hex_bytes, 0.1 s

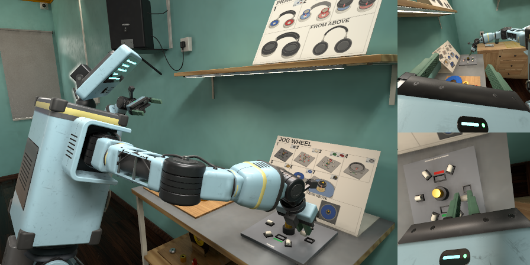R 305 474 780, 38 86 35, 67 1 -74, 17. L -235 119 1309, 75 7 -65, -63 36 -69, 110. Base. Camera 538, -1 19 98, 100 5 0

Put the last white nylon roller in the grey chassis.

7F680E813800800800FFF800800800800800800000800800800
